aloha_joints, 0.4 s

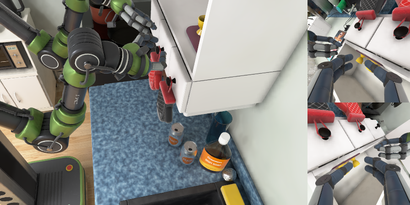R joints 6 36 124 9 -101 -84, 672 -157 572, 65 69 -30, -55 71 44, 26, tips 0 -22 145, 12 21 147, -12 21 147. L joints -21 38 119 -15 -98 -73, 673 -41 570, 66 -69 -30, 54 71 -44, 26, tips 0 22 145, 12 -21 147, -12 -21 146. Torso joints 813. Camera 532 -691 1001, 16 61 -77, 98 -21 4
[-0.373, 0.661, 2.069, -0.254, -1.712, -1.283, 0.21, 0.000, 0.022, 0.145, 0.012, -0.021, 0.147, -0.012, -0.021, 0.146, 0.100, 0.628, 2.164, 0.164, -1.763, -1.468, 0.21, 0.000, -0.022, 0.145, 0.012, 0.021, 0.147, -0.012, 0.021, 0.147, 0.813]

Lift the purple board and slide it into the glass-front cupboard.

done
